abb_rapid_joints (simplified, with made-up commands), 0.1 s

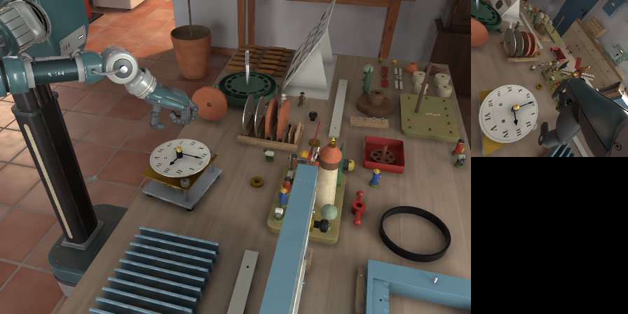R joints 114 70 -117 116 86 -46 14, 513 -212 1044, 1 0 -100, 84 54 1, 33, tips 15 14 110, 15 80 110, 7 43 74, -10 40 66, -21 39 59. Torso joints 736. Base. Camera 888 -1003 1622, -21 76 -62, 97 25 -2
MoveAbsJ [113.5,70.4,-117.0,115.5,86.2,-45.8,13.8], v10, fine, tool0;
g_MoveTo 33.0;
Set_thumb [14.9,13.7,109.5];
Set_index [15.3,80.0,110.1];
Set_middle [6.5,43.5,73.7];
Set_ring [-9.9,40.0,66.0];
Set_little [-21.4,38.7,59.4];
Set_torso [736.3];
Set_base [0.0,0.0,0.0];

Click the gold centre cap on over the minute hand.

MoveAbsJ [113.6,70.4,-116.9,115.3,86.4,-46.0,13.7], v20, fine, tool0;
g_MoveTo 33.7;
Set_thumb [14.8,13.7,109.6];
Set_index [15.2,80.2,110.2];
Set_middle [6.6,43.3,73.0];
Set_ring [-9.9,40.0,65.7];
Set_little [-21.0,38.8,59.5];
Set_base [0.0,0.1,0.0];
